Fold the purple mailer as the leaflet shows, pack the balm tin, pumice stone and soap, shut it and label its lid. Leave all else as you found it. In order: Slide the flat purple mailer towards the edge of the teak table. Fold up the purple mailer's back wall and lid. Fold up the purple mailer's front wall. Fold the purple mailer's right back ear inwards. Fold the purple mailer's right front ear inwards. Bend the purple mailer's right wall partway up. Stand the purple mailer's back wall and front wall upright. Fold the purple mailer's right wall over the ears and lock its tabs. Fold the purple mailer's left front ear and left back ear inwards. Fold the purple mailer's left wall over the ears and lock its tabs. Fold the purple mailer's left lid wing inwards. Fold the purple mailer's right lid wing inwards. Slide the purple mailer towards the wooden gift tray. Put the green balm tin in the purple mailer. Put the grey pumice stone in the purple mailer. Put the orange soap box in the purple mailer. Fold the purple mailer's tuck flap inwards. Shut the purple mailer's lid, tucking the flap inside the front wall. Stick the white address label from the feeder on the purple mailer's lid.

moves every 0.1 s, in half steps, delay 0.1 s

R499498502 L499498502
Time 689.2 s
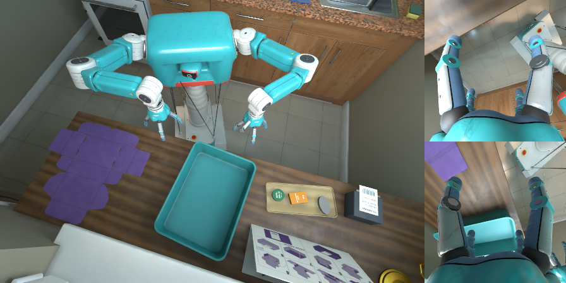C565 R448689362500600501600500510126t500427623i572500623m500572623r428500623e382645390 L542707367499600499400499491126t500573623i573500623m500427623r427500623e595664416

Rt500506503i497500501m500497501r503500501
Rt500526508i483500506m500483506r517500506
Rt500554507i465500509m500465509r535500509
R501496503t500574494i454500507m500454507r546500507 L501496503
Rt500571480i458500502m500458502r542500502
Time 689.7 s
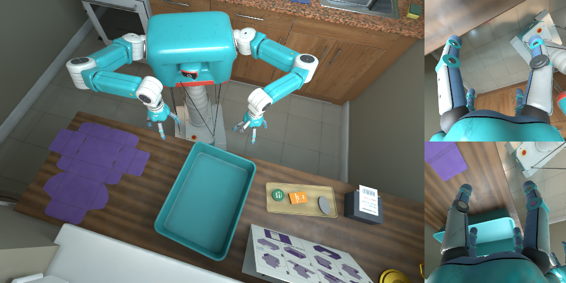C565 R448689362500600501600500510077t500463632i553500630m500553630r447500630e382645390 L542707367499600500400499491126t500573623i573500623m500427623r427500623e595664416

Ri472500499m500472499r528500499
Ri490500499m500490499r510500499
Rt500508494i497500499m500499500r503500499
Rt500499501i495500493m500491493r505500493
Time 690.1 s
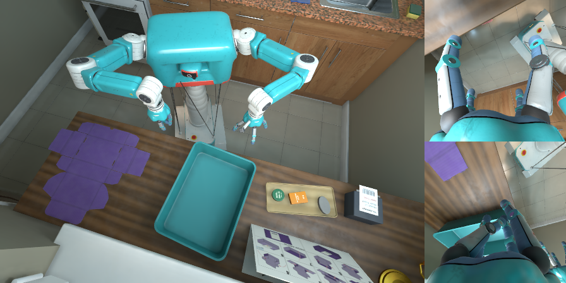C565 R448689362500600501600500510000t500518615i521500631m500524632r479500631e382645390 L542707367499600500400499491126t500573623i573500623m500427623r427500623e595664416

Rt500490506i494500478m500491477r506500478
Rt500485507i498500465m500492464r502500465
Rt500484507i505500468m500499465r495500468
Ri508500480m500497475r493500482
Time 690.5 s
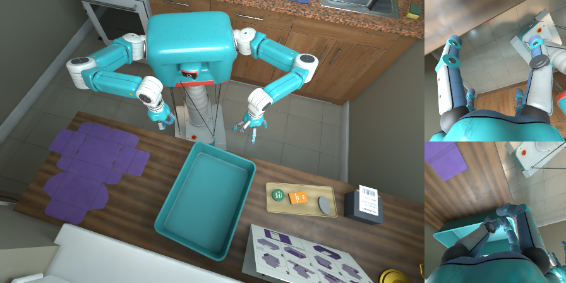C565 R448689362500600501600500510000t500512618i512500605m500521613r488500605e382645390 L542707367499600500400499491126t500573623i573500623m500427623r427500623e595664416

Ri503500491m500502487r495500494
Rt500496501i503500497r497500498
Rt500500499r498500497
Rt500499498
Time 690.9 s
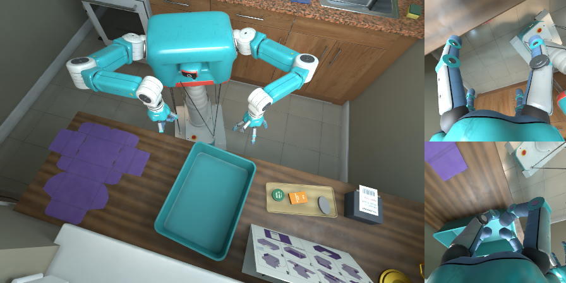C565 R448689362500600501600500510005t500501622i517500591m500519592r482500593e382645390 L542707367499600500400499491126t500573623i573500623m500427623r427500623e595664416

Rt500487503
Rt500484504
Rt500484503
Rt500484501
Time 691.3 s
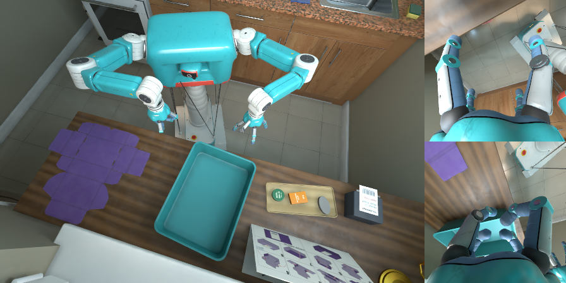C565 R448689362500600501600500510015t500491624i519500591m500519591r481500591e382645390 L542707367499600500400499491126t500573623i573500623m500427623r427500623e595664416

Rt500484500
Rt500484500
Rt500484498
Rt500484498
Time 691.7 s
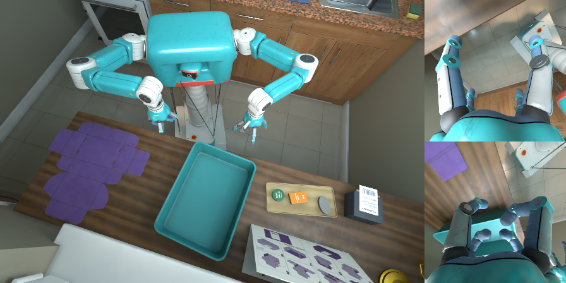C565 R448689362500600501600500510036t500470625i519500591m500519591r481500591e382645390 L542707367499600500400499491126t500573623i573500623m500427623r427500623e595664416

Rt500484497
hold
hold
hold
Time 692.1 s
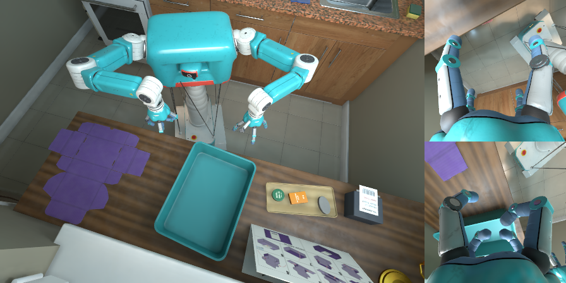C565 R448689362500600501600500510052t500454622i519500591m500519591r481500591e382645390 L542707367499600500400499491126t500573623i573500623m500427623r427500623e595664416

hold
R499496502
R498494504
hold
R501496503t500499500
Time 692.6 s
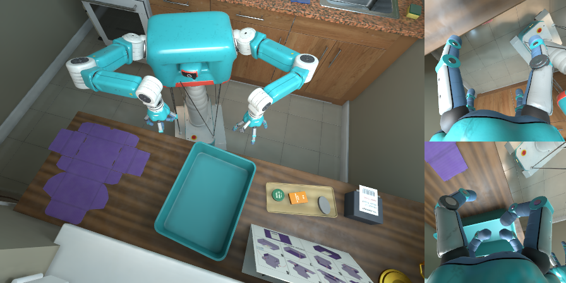C565 R448688362500600501600500510054t500452622i519500591m500519591r481500591e381645390 L542707367499600500400499491126t500573623i573500623m500427623r427500623e595664416

Rt500499501
Rt500498501
B500500503
B499500510
Rt500499500 B497500521
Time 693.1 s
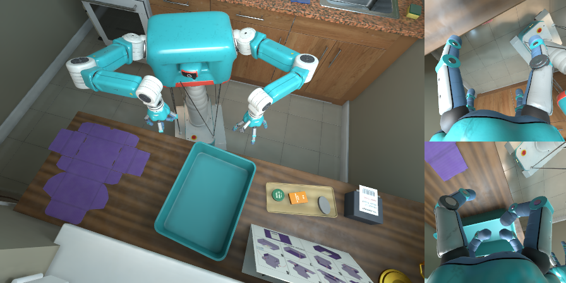C565 R448688362500600501600500510056t500450623i519500591m500519591r481500591e382645390 L542707367499600500400499491126t500573623i573500623m500427623r427500623e595664416

B495500532
B494501541
R502498501 L502498501 B493503550
B492504559
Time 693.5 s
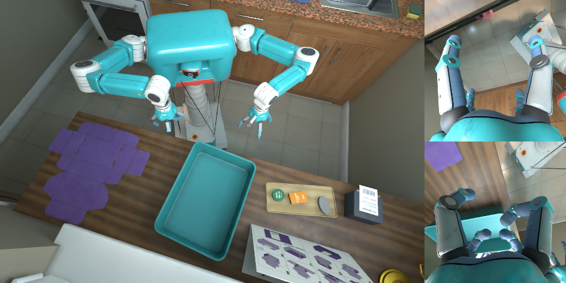C565 R456688362500600501598500518057t500449623i519500591m500519591r481500591e388645385 L549707375500600499402499483126t500573623i573500623m500427623r427500623e598664428

L502498501 B490506567
R502498501 L501498503 B489508575
B489510585
L501498503 B490512593
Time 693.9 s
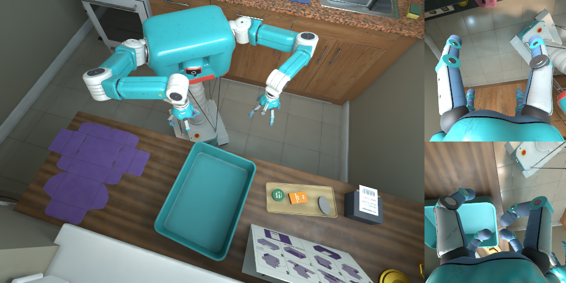C565 R475688366500600501593500536057t500449623i519500591m500519591r481500591e407645374 L564707396500600499406499465126t500573623i573500623m500427623r427500623e603664461

L502498501 B490514598
R502498501 B490516598
B490519597
L502498501 B490521596
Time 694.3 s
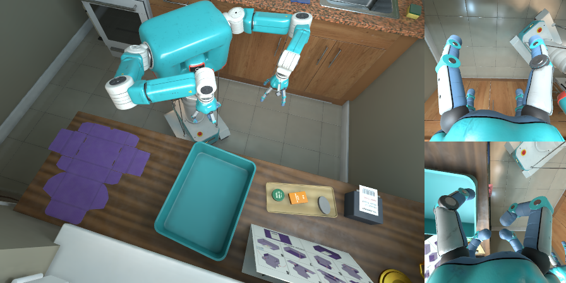C565 R496688372500600501584500554057t500449623i519500591m500519591r481500591e424645367 L577707420500600499415499447126t500573623i573500623m500427623r427500623e602664487

B490524591
B490527587
B491529580
B492532572
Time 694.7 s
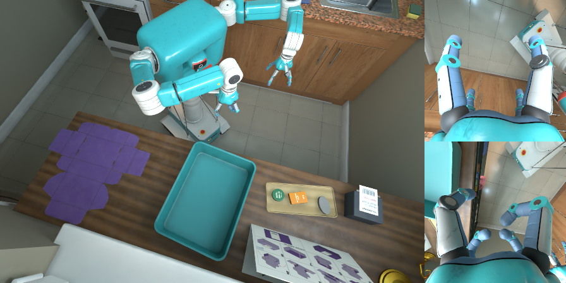C565 R518688384500600501569500572057t500449623i519500591m500519591r481500591e453645362 L586707450500600499431499428126t500573623i573500623m500427623r427500623e593664525

R500498500 B493534561
L499498497 B494537546
R498498499 B495539533
B496541521
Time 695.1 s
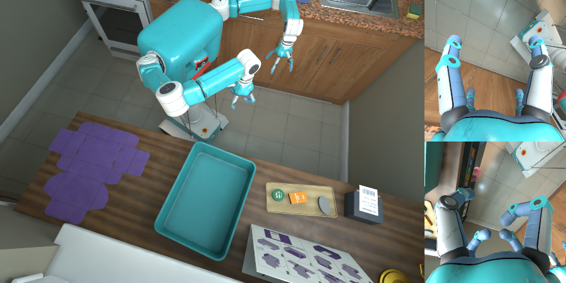C565 R531688393500600501558500582057t500449623i519500591m500519591r481500591e466645361 L588707467500600499442499419126t500573623i573500623m500427623r427500623e586665540

R497496501 B496542506
R496496500 L498496499 B490543492
R494496499 B479543483
B466540493
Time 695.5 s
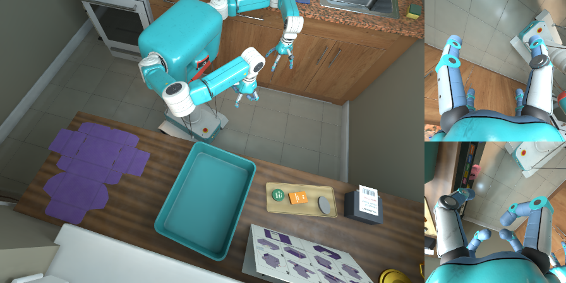C565 R531689393499600501558500582057t500449623i519500591m500519591r481500591e466645362 L588708468500600499442499419126t500573623i573500623m500427623r427500623e585665540

B456538491
L496496503 B447536482
B439534475
R496496500 L496496500 B433531470
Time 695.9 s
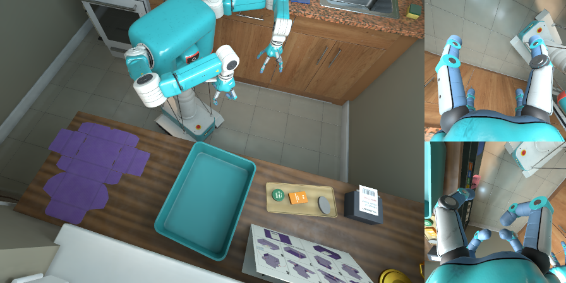C565 R503689399500600501568500574057t500449623i519500591m500519591r481500591e430645378 L570707465500600499432499427126t500573623i573500623m500427623r427500623e575664537

B430528467
B429525466
B431521467
B435518469
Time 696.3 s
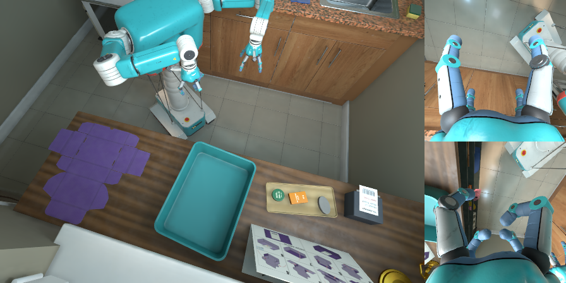C565 R471688411500600501577500563057t500449623i519500591m500519591r481500591e401645397 L547707467500600499422499437126t500573623i573500623m500427623r427500623e564664537

B441515474
B450512481
B461510489
B472508497
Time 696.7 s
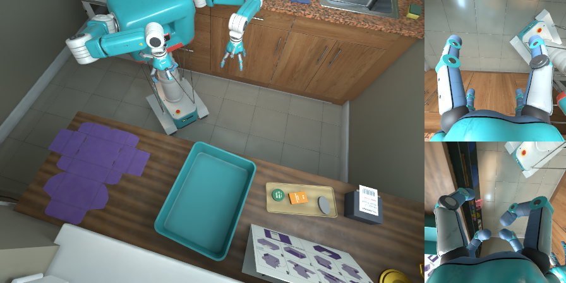C565 R442688426500600500585500552057t500449623i519500591m500519591r481500591e371645422 L525707472500600499414499448126t500573623i573500623m500427623r427500623e552664538

L501500498 B484507508
B495507512
B503507501
B509508481
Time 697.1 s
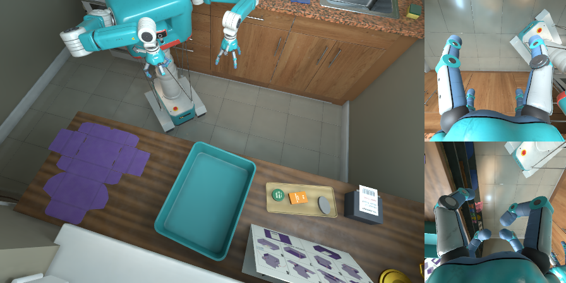C565 R438688432500600501586500551057t500449623i519500591m500519591r481500591e366645429 L520707476500600499414499450126t500573623i573500623m500427623r427500623e548664543

B514507462
B519507443
R496498500 L496498498 B523505431
B527502420
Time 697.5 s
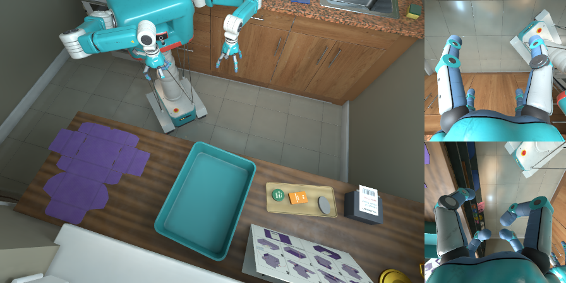C565 R435688425500600501589500546057t500449623i519500591m500519591r481500591e361645426 L520707464500600499411499455126t500573623i573500623m500427623r427500623e552665525

L499498497 B531500410
L497498496 B534497409
R498498499 B537494410
R498498499 B539490415
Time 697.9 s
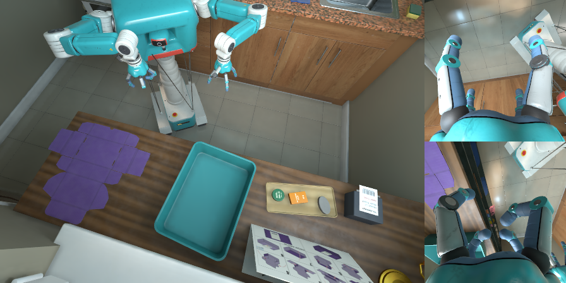C565 R414688411500600501597500524057t500449623i519500591m500519591r481500591e341645430 L506707430499600499403499477126t500573623i573500623m500427623r427500623e550665478

B540488424
B540485438
B539482448
L502498501 B537480449
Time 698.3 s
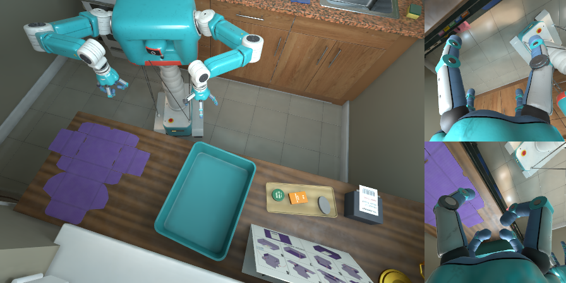C565 R386688400500600501600500496057t500449623i519500591m500519591r481500591e322645437 L479707393499600500400499504126t500573623i573500623m500427623r427500623e537665428

B533478452
B529476458
B526474467
B521472475
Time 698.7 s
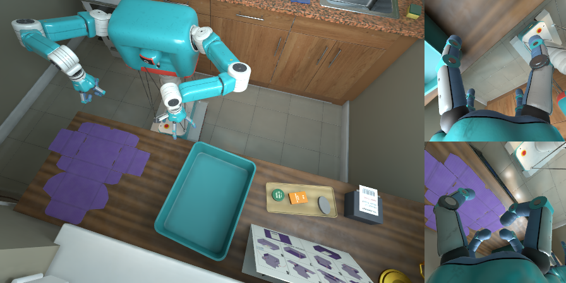C565 R364688394500600501597500476057t500449623i519500591m500519591r481500591e309645443 L454707368499600500403499524126t500573623i573500623m500427623r427500623e518665392

B517470482
R503496504 B512468492
L504496505 B508467503
L504496505 B503466513
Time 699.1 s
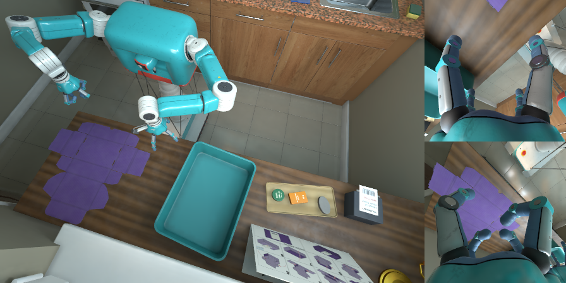C565 R352689393501600501594500466057t500449623i519500591m500519591r481500591e304645447 L439708357499600500406500535126t500573623i573500623m500427623r427500623e508665377

hold
hold
hold
hold
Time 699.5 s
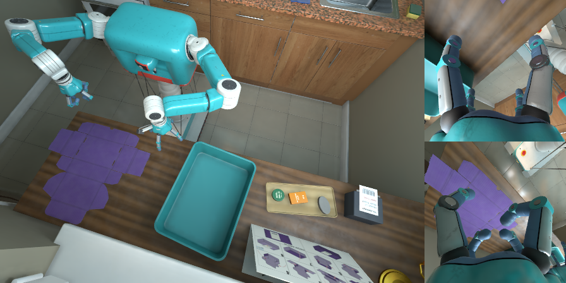C565 R356688391500600501595500470057t500449623i519500591m500519591r481500591e306645443 L445707358499600500405499531126t500573623i573500623m500427623r427500623e512665382

hold
hold
hold
hold
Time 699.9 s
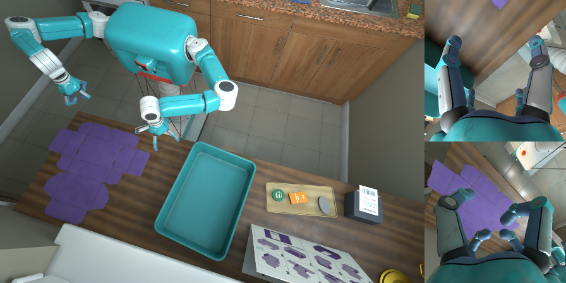C565 R354688392500600500595500468057t500449623i519500591m500519591r481500591e305645444 L442707358499600500405499532126t500573623i573500623m500427623r427500623e511664380

B500500500
L499498502
L493498508501500503500
L487500507505496507500
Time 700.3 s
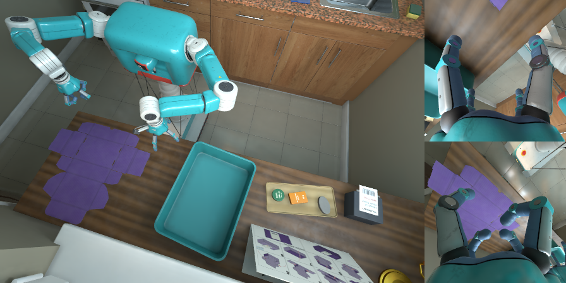C565 R354688392501600501595500468057t500449623i519500591m500519591r481500591e305645445 L442707358499600500406499533126t500573623i573500623m500427623r427500623e510665380

R503498499 L476504510508494514500e498502499
L465502515511492517500e498502499
L455500519514490521500e496506498
L445500522518488526500e493510496
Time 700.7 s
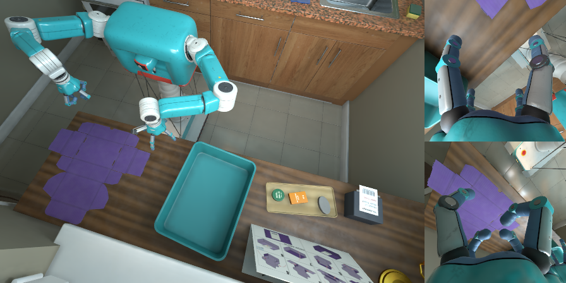C565 R354688392501600501595500468057t500449623i519500591m500519591r481500591e305645444 L435708360489599506405487527126t500573623i573500623m500427623r427500623e510666380

Re500500500 L435498523520484529500e489506496
L427492526523480533500e488508493
L419486526528478536500e488510493
R499496502 L414478524533474539500e485512494
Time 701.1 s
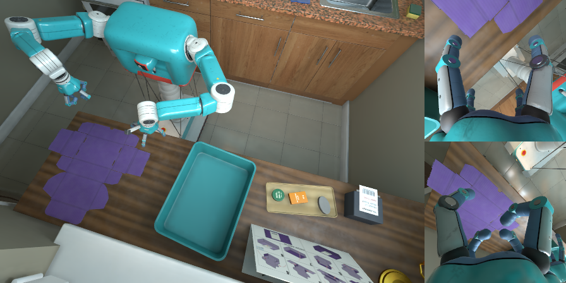C565 R355689391500600501595500468057t500449623i519500591m500519591r481500591e305645444 L423708365469593517407466514126t500573623i573500623m500427623r427500623e508667379

R499496502 L410470519537468541500e485512494
L408462514541462541500e485516494
L409454503548458542500e485516494
L412446490552456542500e481514494
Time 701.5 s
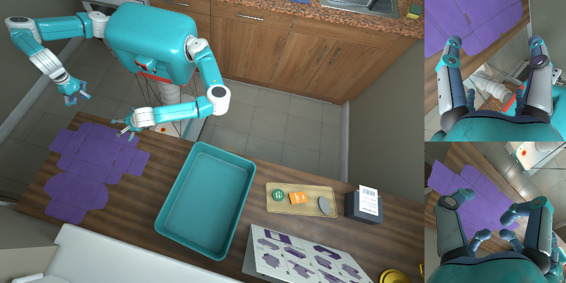C565 R354688392500600501595500468057t500449623i519500591m500519591r481500591e305645444 L403702369438573530422441480126t500573623i573500623m500427623r427500623e504669378

L416440479555452541500e482514495
L421434466559448542500e476516494
L427434451565446540500e478522495
L436428438567444539500e475516495
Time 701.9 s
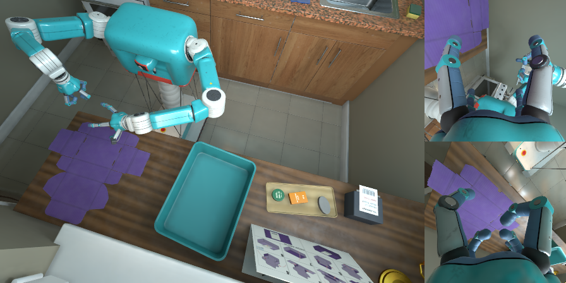C565 R354688392500600501595500468057t500449623i519500591m500519591r481500591e305645444 L383689365411537526456441432126t500573623i573500623m500427623r427500623e499672376

L446432432573444538500e469514494
L455428425576444540500e466510495
L463436425579446539500
L472442426583448536500
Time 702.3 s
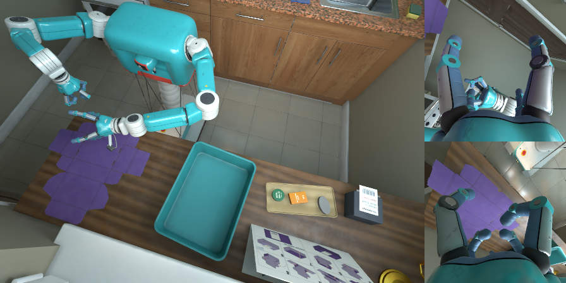C565 R354688391500600501595500468057t500449623i519500591m500519591r481500591e305645444 L370672347400499491509490401126t500573623i573500623m500427623r427500623e491675375

L480452437586450534500
L484468450588454530500e457504499
L486486463589460526500e454508500
L489506478587464520500e456504501
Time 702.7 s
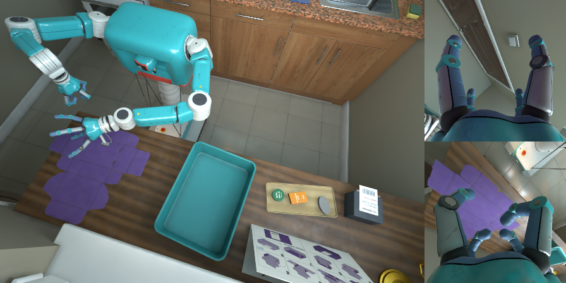C565 R354688391501600500595500468057t500449623i519500591m500519591r481500591e305645444 L366664334409493458534548419126t500573623i573500623m500427623r427500623e484675375

L489520494586466513500e455500503
L492532510584468505500e459498505
L498542520577472497500e463498505
L508552523568476489500e466500504
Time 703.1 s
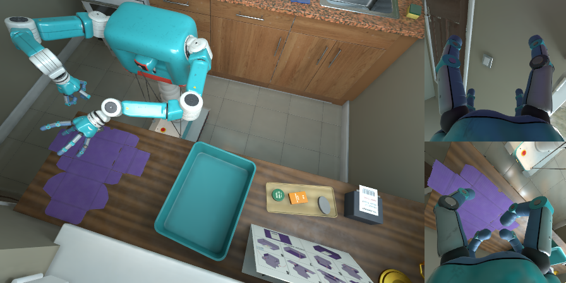C565 R354688391501600500595500468057t500449623i519500591m500519591r481500591e305645444 L364669331422519440541588475126t500573623i573500623m500427623r427500623e475676375

L515556522561478481500e472500505
L526554519553482474500e475496504
L538552510544486469500e482500504
L548552496534490466500e489504503
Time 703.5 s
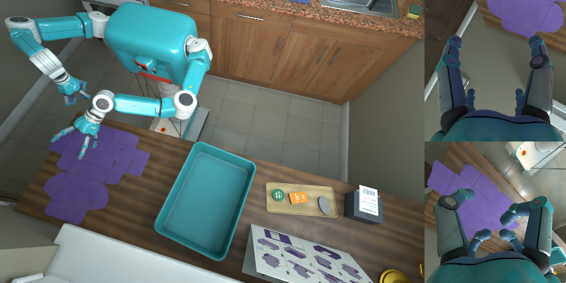C565 R354688391501600501595500468057t500449623i519500591m500519591r481500591e305645444 L367682336437555445552582523126t500573623i573500623m500427623r427500623e469675376

L556550485527494463500e487504502
L562546479523498462500e496506503
L561540476518502467500e497504501
L555532478514502474500e504500500
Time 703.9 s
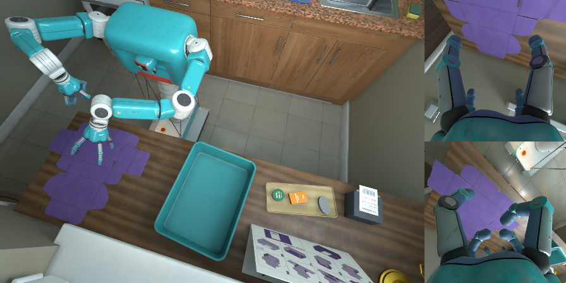C565 R354689391501600501595500468057t500449623i519500591m500519591r481500591e305645444 L379694333457580458569559542126t500573623i573500623m500427623r427500623e467676377

L545526484512502479500e504500500
L536518488509504484500e498504499
L526512494506504489500
L515506497504502493500
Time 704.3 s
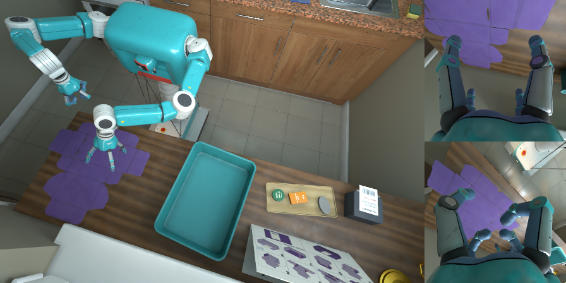C565 R354688391501600501595500468057t500449623i519500591m500519591r481500591e305645444 L390701329470590467578543545126t500573623i573500623m500427623r427500623e467677377

R501498503
hold
hold
L502496501
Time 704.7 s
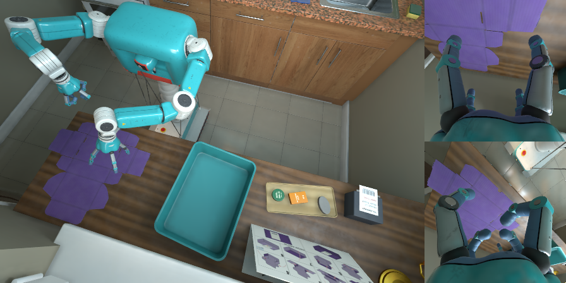C565 R354688391501600501595500468057t500449623i519500591m500519591r481500591e305645444 L392702329473591469580539545126t500573623i573500623m500427623r427500623e467677377

hold
hold
L501494503
hold
L501494503
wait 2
R482508483495508497500 L499506497t500493500i493500500m500507500r507500500
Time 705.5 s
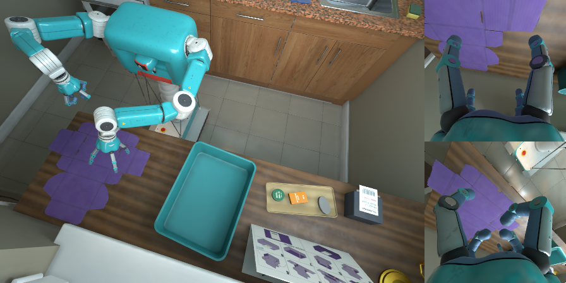C565 R354688391501600501595500468057t500449623i519500591m500519591r481500591e305645444 L392701329473591469580539545126t500573623i573500623m500427623r427500623e467677377

R465518465491518495500 L498516492t500488500i488500500m500512500r512500500
R456522455489522494500 L497524489t500489500i488500500m500512500r512500500
R459522455489520494500 L499522490t500491500i489500500m500511500r511500500
R458522456489520494500 L498520492t500494500i489500500m500511500r511500500
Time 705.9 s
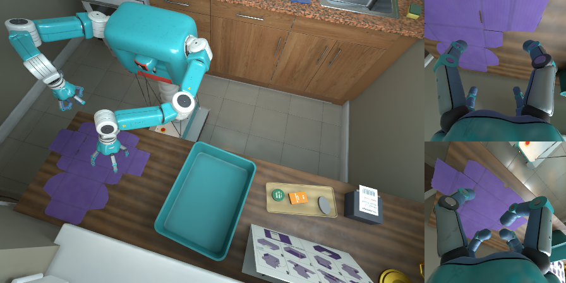C565 R348692385503600495591495459057t500449623i519500591m500519591r481500591e303648445 L391705327473591469580539545111t500562623i562500624m500438624r438500624e467678377

R458522456489522494500 L496518491t500495500i489500500m500511500r511500500
R458522456489522494500 L496520491t500495500i489500500m500511500r511500500
R458522456489520494500 L498520492t500494500i489500500m500511500r511500500
R458522456489520494500e496512500 L498520492t500492500i489500500m500511500r511500500
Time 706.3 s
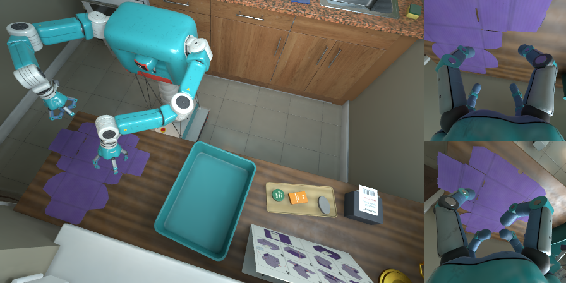C565 R339697375506599487583488446057t500449623i519500591m500519591r481500591e301653445 L390710325473591469580539545092t500555624i550500623m500450623r450500623e465680377

R460522457489520494500e496516498 L499520490t500492500i488500500m500512500r512500500
R461520456489520494500e497522496 L499520490t500491500i488500500m500512500r512500500
R459522455489522494500e500524491 L498522492t500492500i489500500m500511500r511500500
R458520456489522494500e502518492 L498522492t500489500i494500500m500506500r506500500
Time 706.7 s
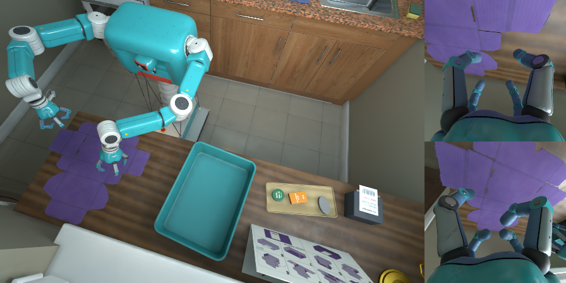C565 R330703365508597479573480435057t500449623i519500591m500519591r481500591e300657444 L390715323473591469580539545070t500546624i537500624m500463624r463500624e464682378

R460522457489520494500 L498520492t500488500i496500500m500504500r504500500
R460522457489520494500 L498520492t500496499i493500498m500507498r507500498
R458522456489520494500 L498520492t500485495i477500491m500523491r523500491
R458522456489522494500 L499522493t500496499i496500499m500504499r504500499
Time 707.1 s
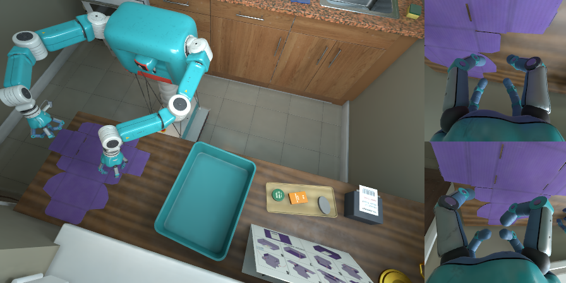C565 R321708355509595471561472426057t500449623i519500591m500519591r481500591e301661441 L389720320473591469580539545050t500534623i530500623m500470623r470500623e462684378

R461524456489520496500 L499522493t500486496i486500494m500514494r514500494
R464532457489518496500 L498520492t500503502i512500504m500488504r488500504
R469538460491514495500 L497520494
R475548466495510497500 L497520494
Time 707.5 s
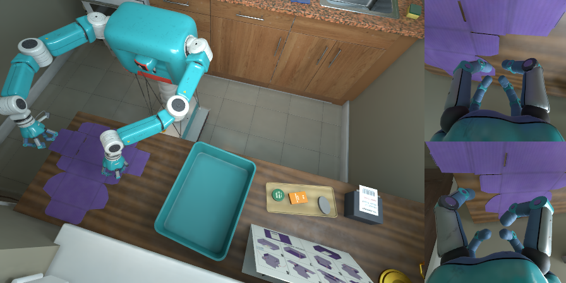C565 R311716344507592461547463420057t500449623i519500591m500519591r481500591e305669436 L388726318473591469580539545032t500525621i520500620m500480620r480500620e459687379

R484554471496506498500 L499520493
R489558474 L499520493
R492556477 L499520493
R498534487 L500512496
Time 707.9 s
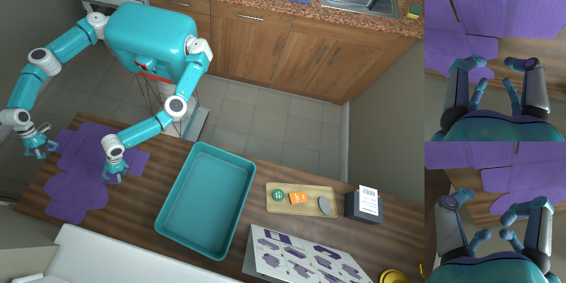C565 R308727338507591460544461419057t500449623i519500591m500519591r481500591e311676432 L388731317473591469580539545046t500530623i529500623m500471623r471500623e457688380

L500502500
hold
hold
hold
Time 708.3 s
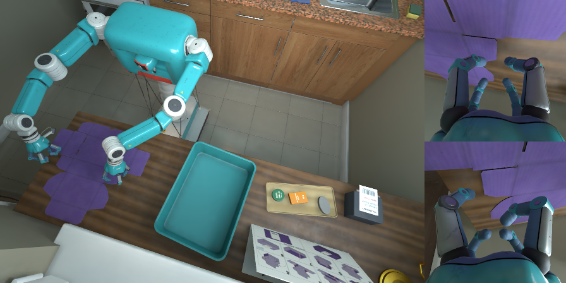C565 R307731336507591459544460419057t500449623i519500591m500519591r481500591e315679429 L388732316473591469580539545046t500530623i529500623m500471623r471500623e456689381

R500496500
L499496502
L499496502
hold
